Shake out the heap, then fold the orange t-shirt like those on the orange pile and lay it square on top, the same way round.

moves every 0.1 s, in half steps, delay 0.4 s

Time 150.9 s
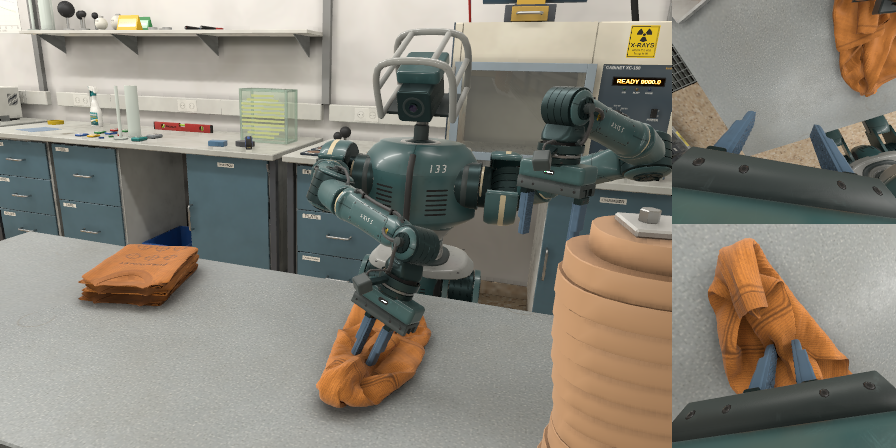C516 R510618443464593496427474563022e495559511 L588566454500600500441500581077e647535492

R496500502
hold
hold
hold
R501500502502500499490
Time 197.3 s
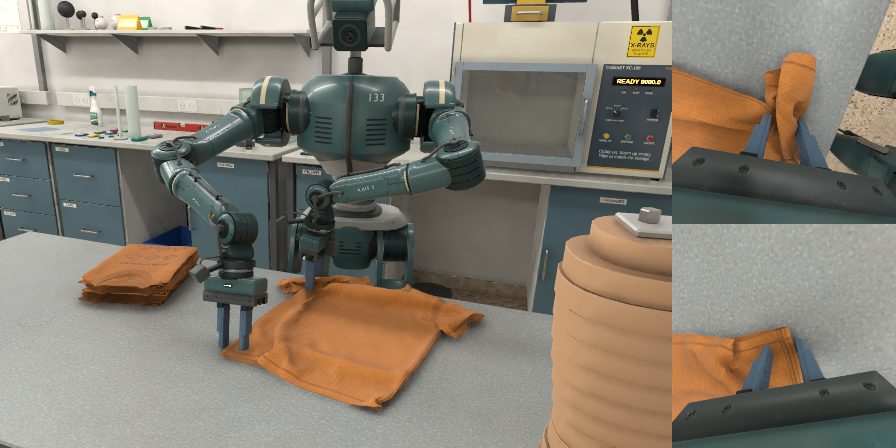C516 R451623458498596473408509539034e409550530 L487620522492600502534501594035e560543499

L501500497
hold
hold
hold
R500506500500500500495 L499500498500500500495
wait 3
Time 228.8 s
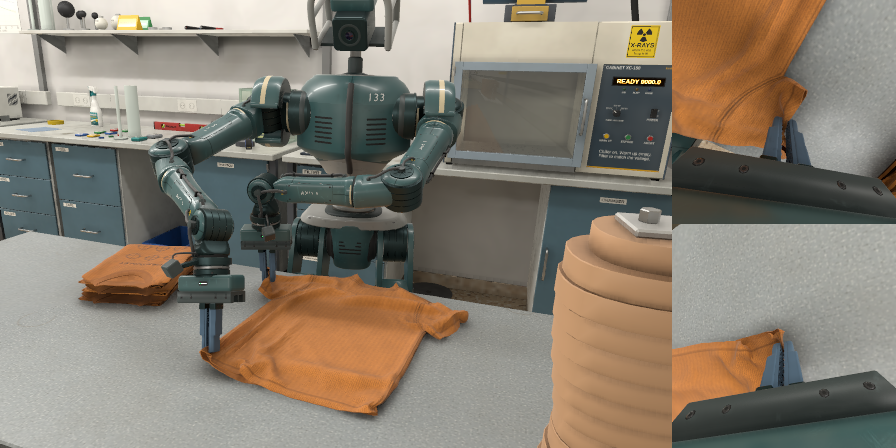C516 R444618446502592461408516535003e407549531 L462616524503600501400503506008e534557511

R516488493500502509500 L540468482504516509500
R518490492500500509500 L543474479503516507500
R518492492501502508500e524488481 L547480477503516507500
R520494491501502508500 L549486477504516509500e564492487
R522496490501502508500 L549490477504516509500
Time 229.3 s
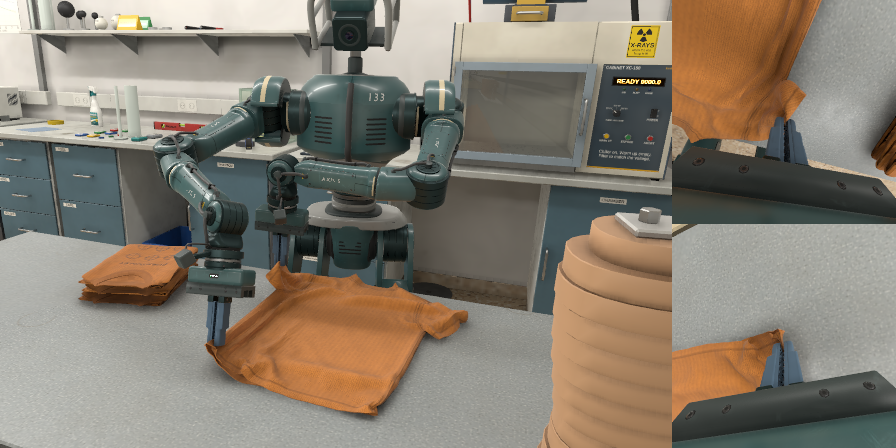C516 R447614445494592463407508537003e411547527 L470605520495600506402494521003e546554505

R522498490501502508500 L551492476503514507500
R522498490502502510500 L553494477505516507500
R522498490500502511500 L553496477504516509500
R522500490500502509500 L551498478504516509500
R520502491501500508500 L549502477504516509500
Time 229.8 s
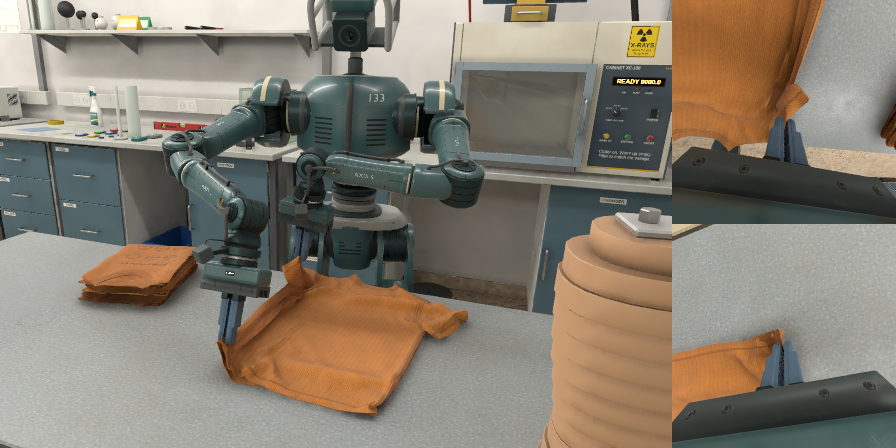C516 R452612443486592463408501538003e418545523 L482600514488599510407486535003e562552501

R520502491501500508500 L549508477503516507500
R520506491501502508500 L549516477503516507500
R520508491501502508500 L546520480503516507500
R518510492501502508500 L541524480504514509500
R515512494500502509500 L538528481504516509500
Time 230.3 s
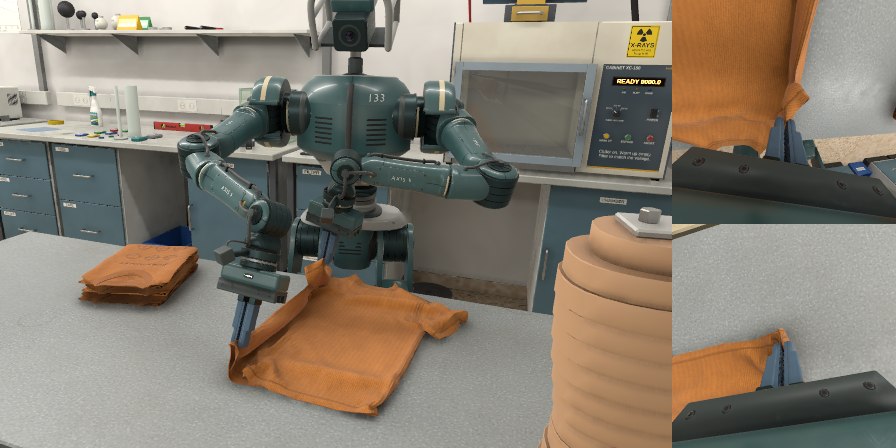C516 R458611440478591464408494539003e427545519 L495599508482597516415477547003e579553502

R513514494500502511500 L532534484504518509500
R511516495500502511500 L527540488504520509500
R511518495503502512500 L526546489505520511500
R509520496503502512500 L522550490505520511500
R509516496500502511500 L518546490504518509500
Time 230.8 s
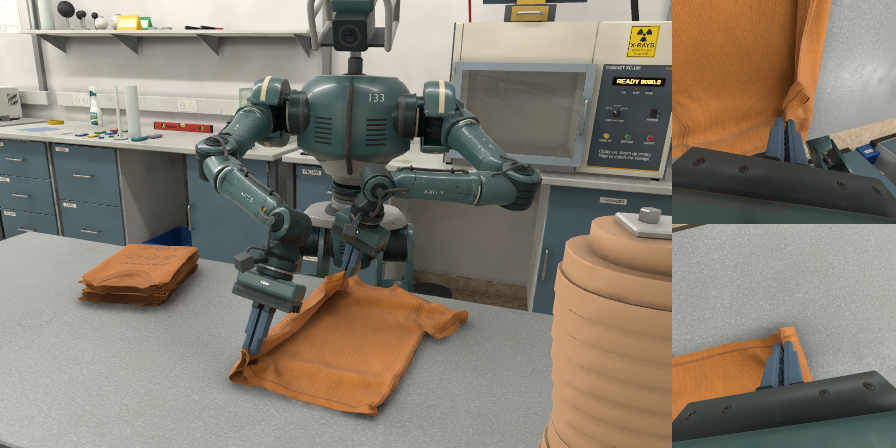C516 R462613438471589466410487541003e437546516 L507605503478595522424469557003e592555507

R505512498499502507500 L513536494503514507500
R503508501 L507520497
R500504500 L504506498499502503500
L500500500
hold
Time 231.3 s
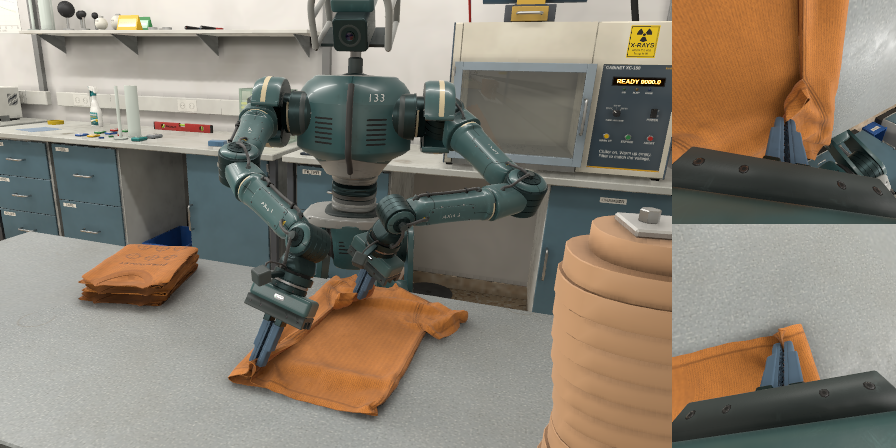C516 R465618437462586467412477542003e448548515 L513616500474591531438459568003e597560511

hold
hold
R504500500500500504500 L504500498
R506502499500500509500 L511500495
R511504500500498511500 L516502493e509490500
R510504498499498513500 L519502494
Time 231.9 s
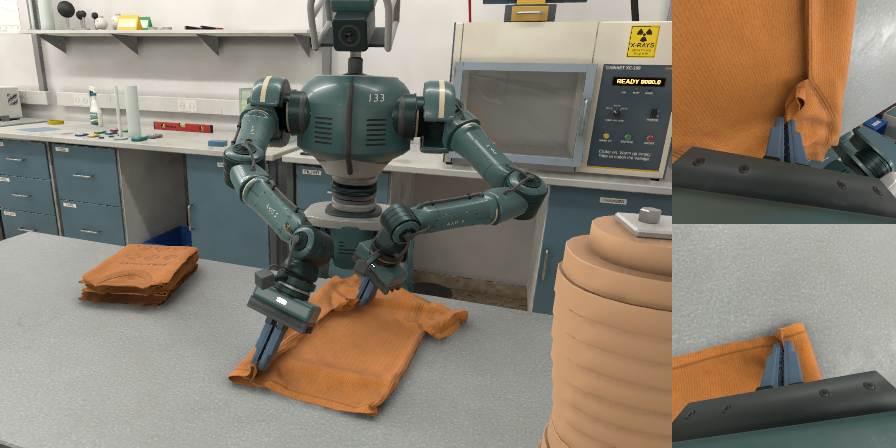C516 R465619436461586467413476543003e450549516 L514619500472591532441458569003e598561512

R510504498499498512500 L516502493
R513502499499500507510 L515502494500502500510
R513500499500500504506 L513500494500502500507
R511500500501500502508 L508498494500500500514
R510498498 L506496493
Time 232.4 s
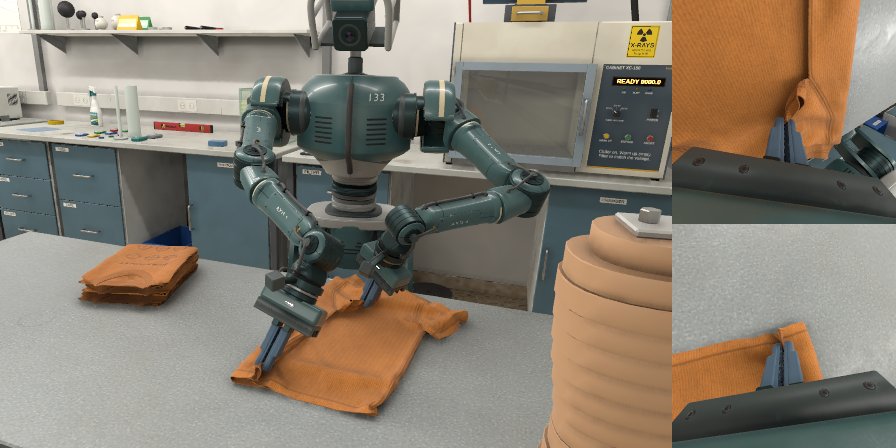C516 R467619436455583467414470542003e456550516 L517619499473591532441458569003e599559513

R510494498500500500519 L505496491500500500518
R509492500 L505494491
R505490502 L506492493
R505484502500500496500 L511484495498498496500
R507474506500500491500 L515474495496496495500
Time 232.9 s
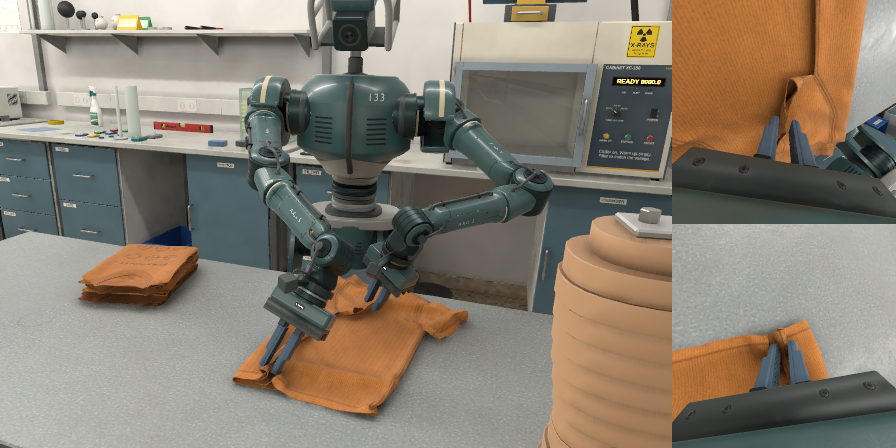C516 R470620436452581466415467542018e463550517 L520619497472591532442458570020e601559513

R507460510499500487500 L519460494492496492500
R508450514499498483504e429466487 L524450494492494491503
R509446516500498480500 L524444494489492490500
R510448518501498482504 L524446494489492490500
R508456514500498485500 L520454496492494491500
